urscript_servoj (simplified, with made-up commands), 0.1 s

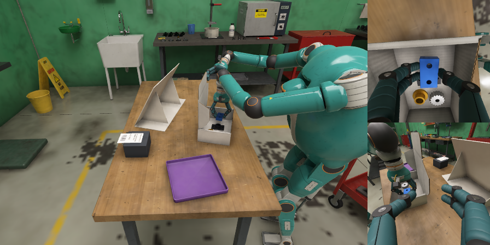R joints 42 59 -19 80 125 -66 22, 550 -244 1012, 29 89 -36, 95 -31 0, 50, tips 0 -34 146, 12 33 146, -12 33 147. L joints 75 7 -51 65 56 -100 55, 479 -68 861, -1 0 -100, -99 13 1, 31, tips 0 25 145, 12 -24 146, -12 -23 147. Torso joints 481. Base. Camera 415 1014 1495, 21 -81 -54, -97 -24 -2
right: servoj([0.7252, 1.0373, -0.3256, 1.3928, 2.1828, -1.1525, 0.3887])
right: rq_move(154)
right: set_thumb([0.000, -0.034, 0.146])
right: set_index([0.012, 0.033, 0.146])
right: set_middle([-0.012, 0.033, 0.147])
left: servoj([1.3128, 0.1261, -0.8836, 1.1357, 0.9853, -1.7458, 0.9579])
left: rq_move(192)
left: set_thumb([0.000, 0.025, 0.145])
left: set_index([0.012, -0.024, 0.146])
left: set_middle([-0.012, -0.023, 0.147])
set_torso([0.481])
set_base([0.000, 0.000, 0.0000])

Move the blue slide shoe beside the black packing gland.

right: set_thumb([0.000, -0.034, 0.145])
right: set_index([0.012, 0.034, 0.146])
left: servoj([1.3193, 0.0752, -0.8785, 1.0612, 0.9562, -1.7207, 1.0459])
left: rq_move(222)
left: set_thumb([0.000, 0.012, 0.141])
left: set_index([0.012, -0.014, 0.144])
left: set_middle([-0.012, -0.012, 0.144])
